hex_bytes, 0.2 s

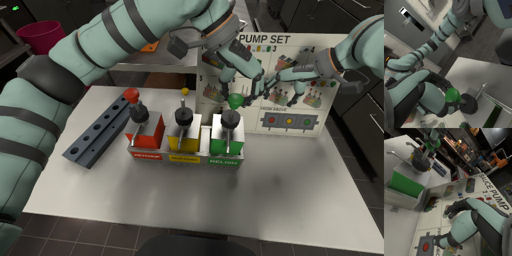R 237 311 331, -1 100 0, -82 0 58, 50, tips 12 8 104, 20 70 105, 5 70 105. L 90 232 249, 1 100 1, -94 0 35, 24, tips 13 -19 104, 20 -57 105, 6 -55 104. Base. Head 6 41. Camera 480, -2 80 60, 100 2 0

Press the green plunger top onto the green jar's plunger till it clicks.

800800800800800800613800800800800800800800800800801800809800800800E1F7F38018088077EF8097FE8057F4800800800800800
